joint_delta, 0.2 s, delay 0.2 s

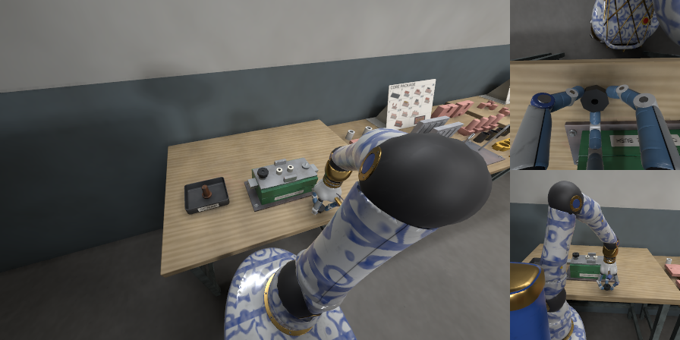R joints -78 -8 -120 129 -9 47 -95, 286 -226 25, 0 0 -100, 52 86 0, 39, tips 0 -27 147, 24 14 147, -24 14 147. Torso joints 428. Base. Head -18 46. Camera 17 126 604, 66 -21 -72, -31 -95 0

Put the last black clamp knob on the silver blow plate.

R500500500500500500500483t500511495i486491493m515491493 B500500500
